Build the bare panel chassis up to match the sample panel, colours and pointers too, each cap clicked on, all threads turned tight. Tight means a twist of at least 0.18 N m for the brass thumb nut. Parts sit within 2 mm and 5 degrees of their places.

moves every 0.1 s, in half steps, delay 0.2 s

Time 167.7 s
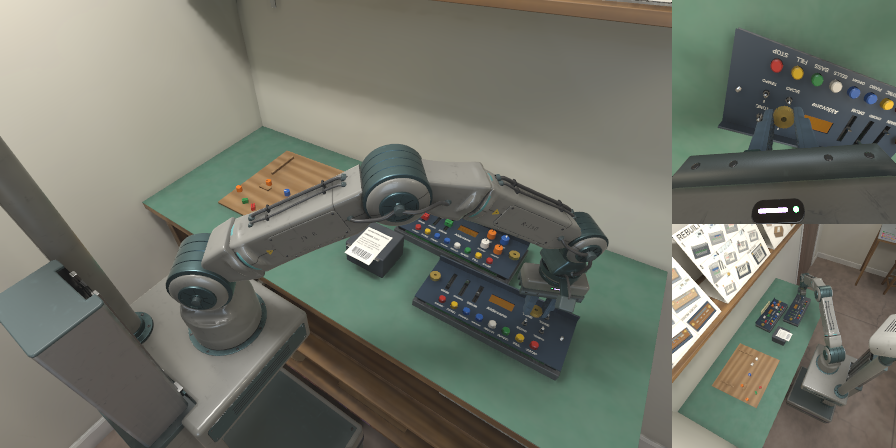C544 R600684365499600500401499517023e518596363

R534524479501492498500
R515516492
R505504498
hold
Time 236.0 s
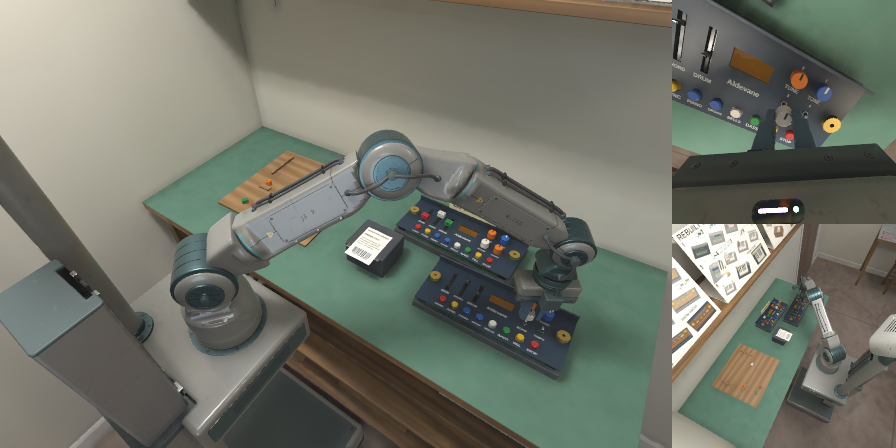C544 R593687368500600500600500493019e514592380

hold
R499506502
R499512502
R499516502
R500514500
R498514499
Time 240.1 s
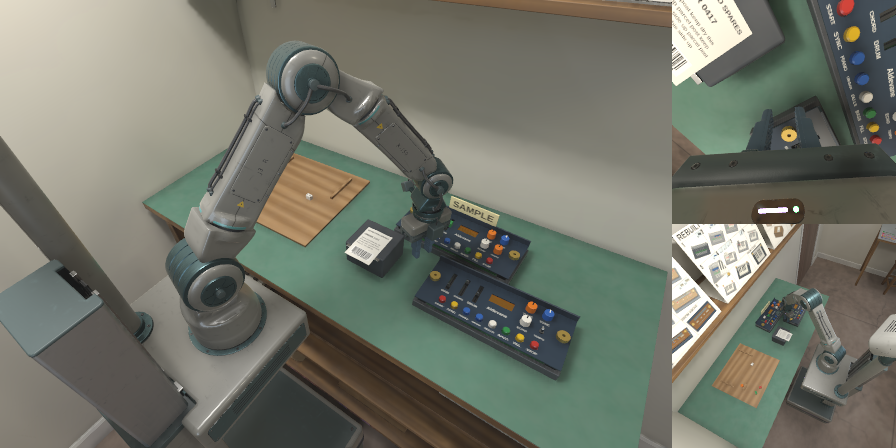C544 R537684419500600500584500554027e479561401

R405500584499470502500
R405498586500468500500
R405498584500468500500
R403500585500470500500
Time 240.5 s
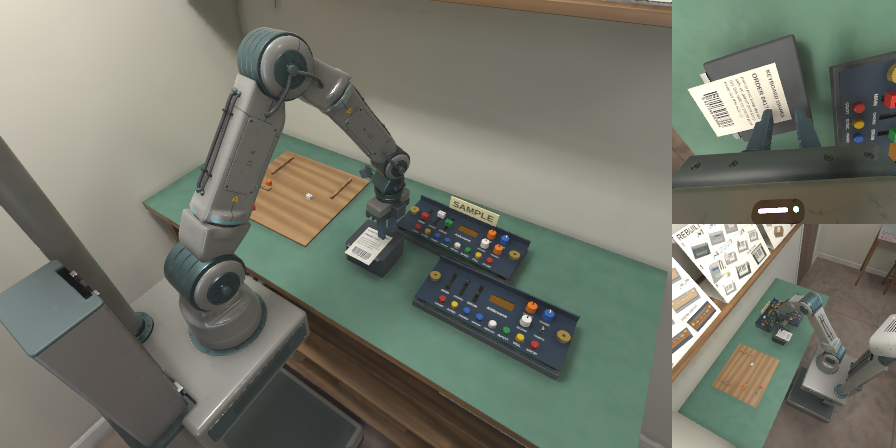C544 R517684437500600500570500571027e469558407

R405500584502470501500
R405500586501470503500
R405500584499470502500
R405500586500468500500
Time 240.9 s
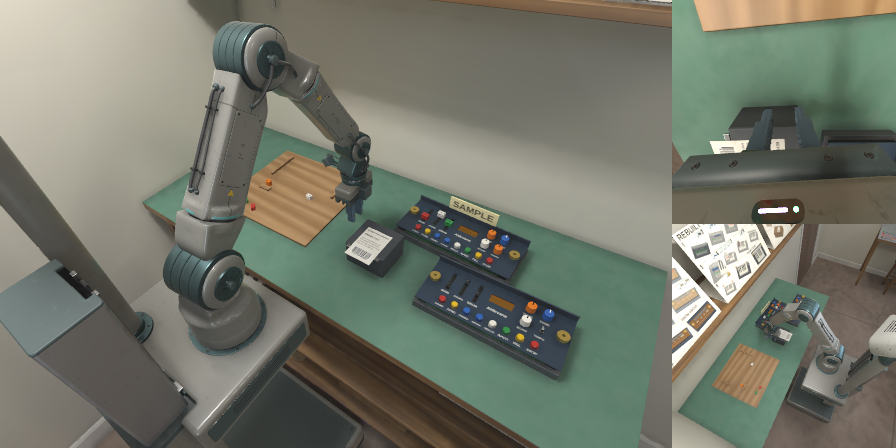C544 R496684455500600500552500585027e459558413

R403500585500468500500
R405500584500470500500
R405502584502470501500
R405500584502468501500
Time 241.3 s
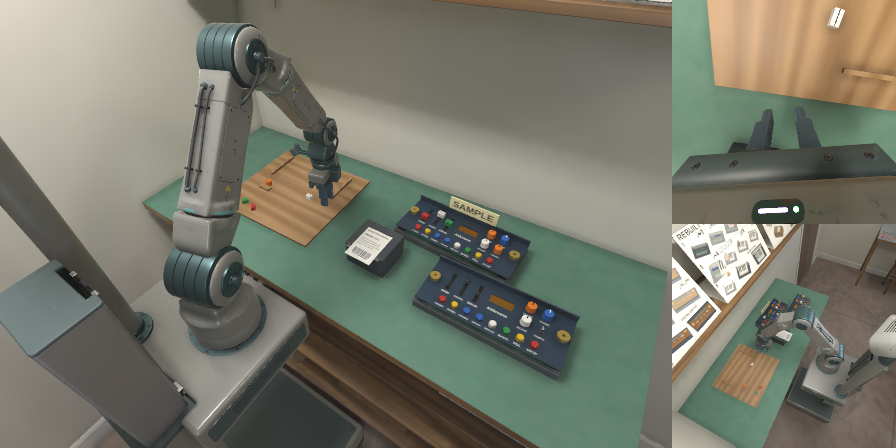C544 R476684473500600499531501595027e450560421

R404500583500468500500
R403500585500470500500
R405500586500470500500e471532539
R405500584502468501500e472536540
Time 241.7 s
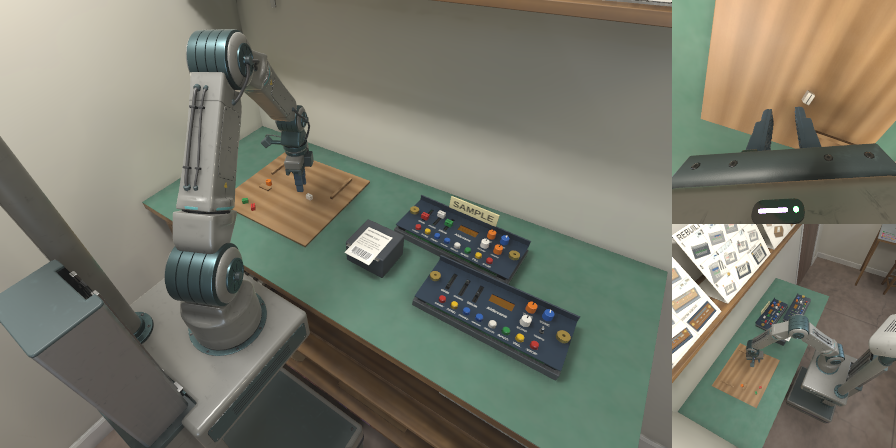C544 R456684491500600500509500600027e441565429

R407500585502468501500
R406504582502470501500
R418522572500474500500
R437540554500480500500
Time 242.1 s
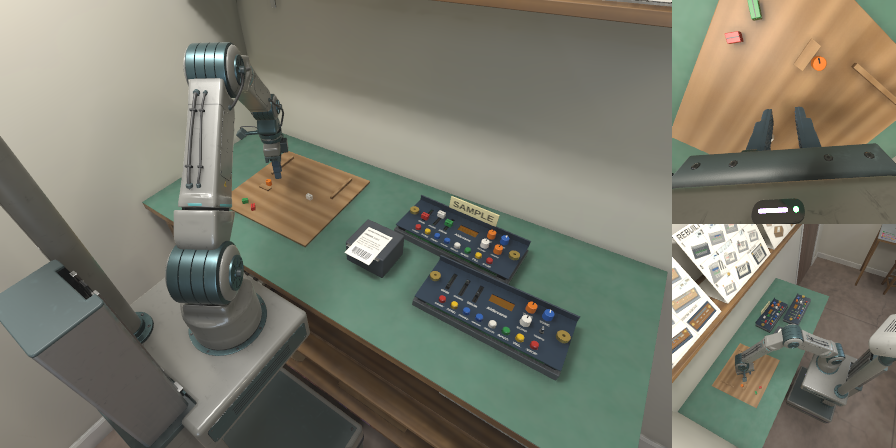C544 R436684509500600500486500599027e435574438

R463546531502488501500
R488538512
R499522502
R500508500500500500500
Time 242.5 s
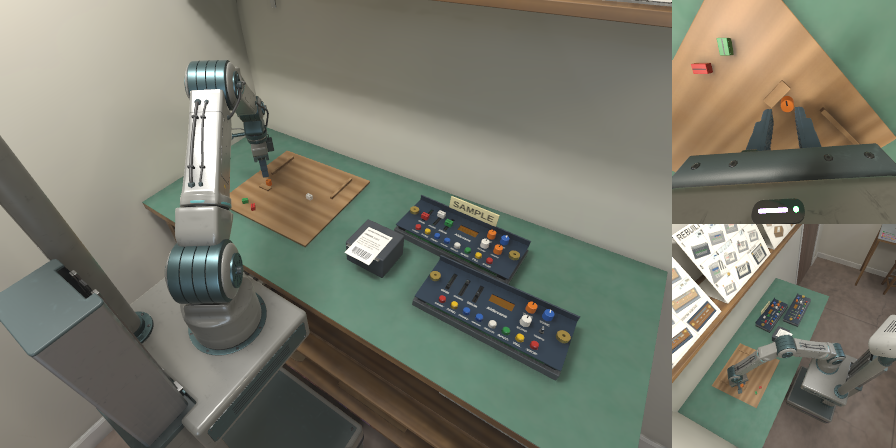C544 R427692517500600500476500597027e431584445

hold
hold
hold
R506514505
R509530509
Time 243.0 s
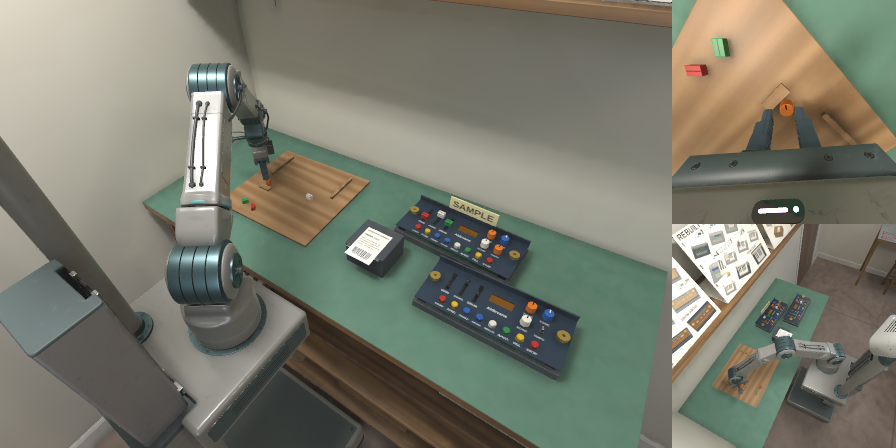C544 R427693517500600500476500597027e431585445

R508538506
R502534501
R499520497
hold
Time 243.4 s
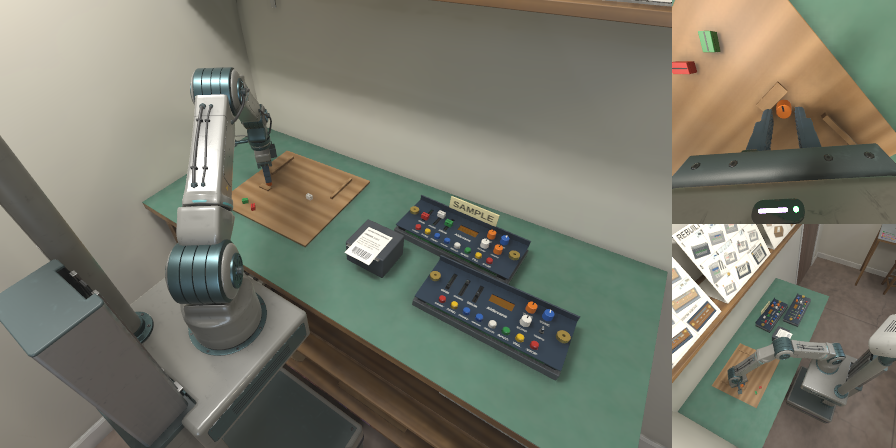C544 R428699518500600500476500597027e431589448

R500500500
R500500500500500500473
hold
hold
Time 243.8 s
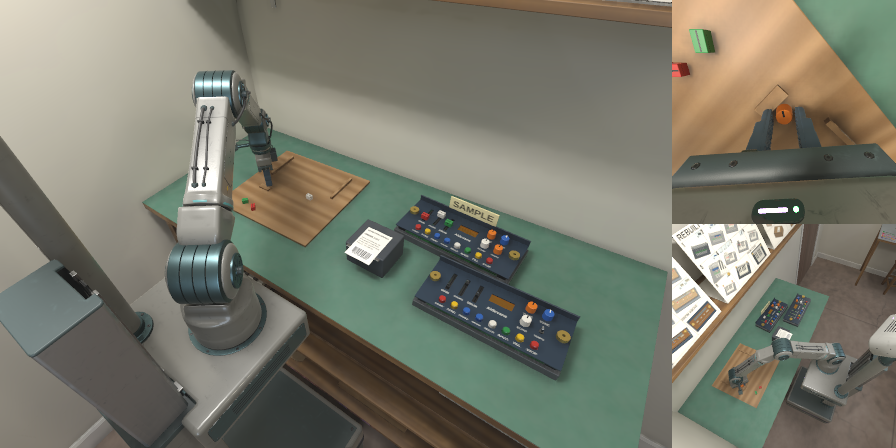C544 R428701518500600500476500597024e431590448

hold
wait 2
R500480500
R503456499
R506426496500502500500
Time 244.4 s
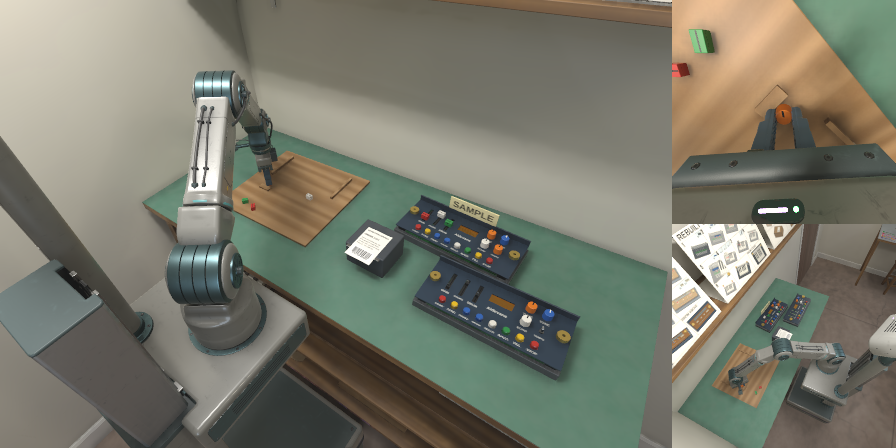C544 R428700518500600500476500597019e431589448

R515410487500506500500
R542424462500518500500
R572452437500530500500
R592478422499538502500
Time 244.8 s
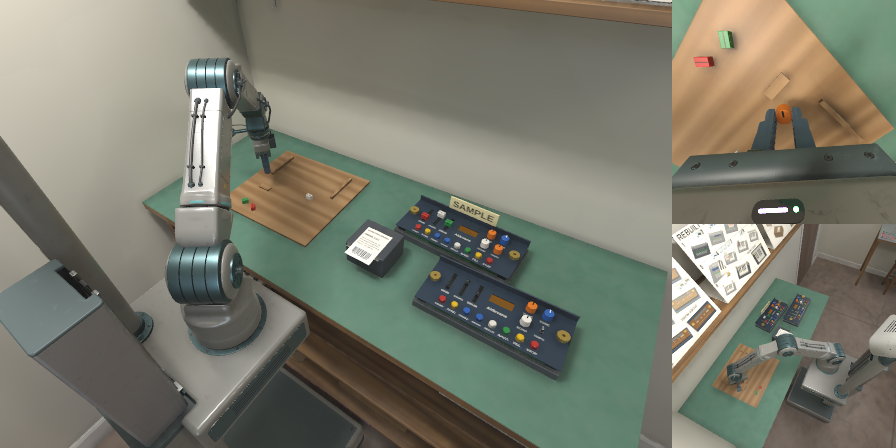C544 R432684515500600500482500598019e432578441

R595492416499540502500
R596498413498540499500
R596498413498540499500
R597500415498540499500
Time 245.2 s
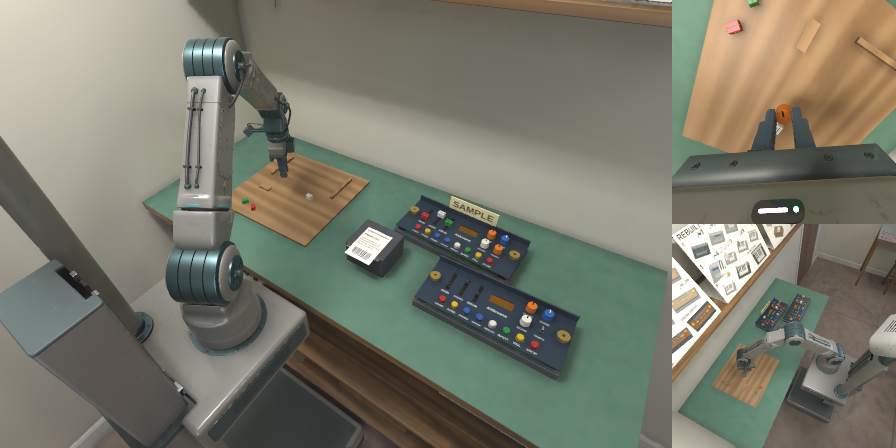C544 R451681497500600500510500599019e439567431

R597500415500542500500e540474461
R595500414500542500500e541476460
R595498414500540500500
R595500414498540499500
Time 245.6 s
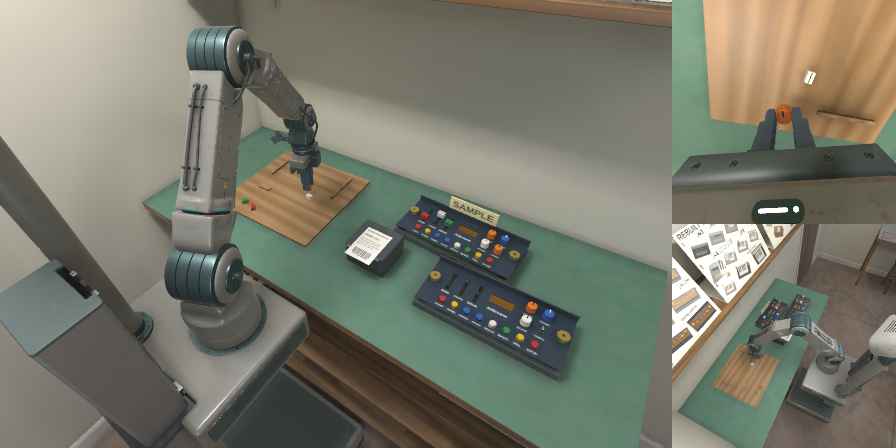C544 R472681479500600501540500592019e447561422

R595500414498540499500
R595500414498540499500
R597498415500540500500
R597500415500540500500
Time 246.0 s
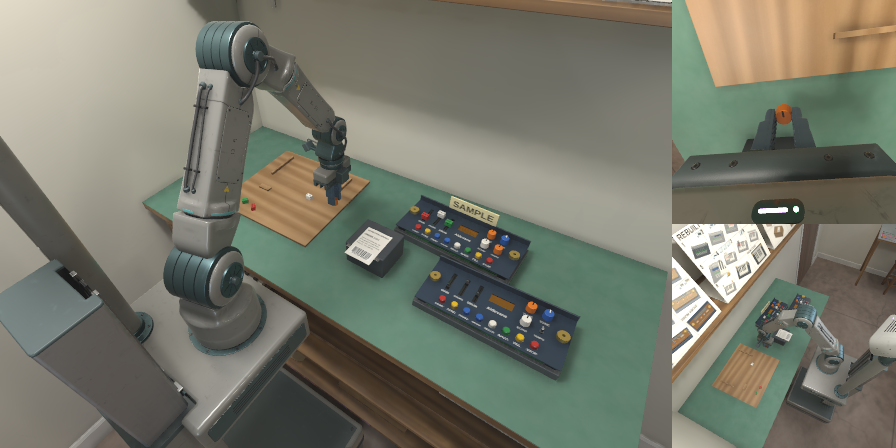C544 R492681461500600500565500576019e455558415

R595500414500540500500
R595500414498540499500
R595500416498542499500
R595500416498540499500
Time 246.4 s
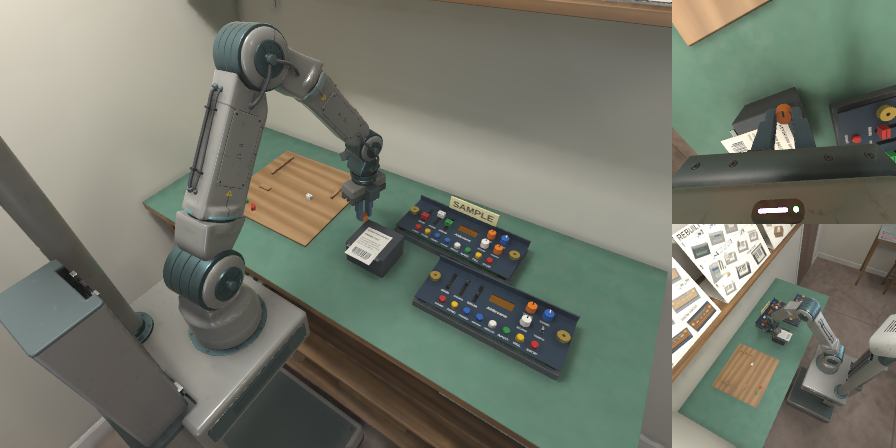C544 R512681442500600500584500554019e464558409

R595500414501540498500
R596500413501540498500
R597500415500540500500
R596500417500540500500
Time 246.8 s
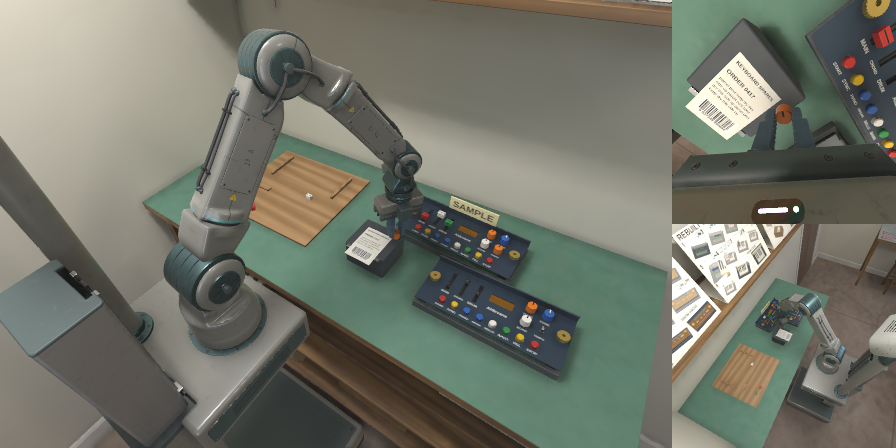C544 R532681424500600500596500526019e474560405

R595502414498540499500e558526474
R595502414498540499500e561530473
R595500414500540500500e560536475
R597500415501542498500
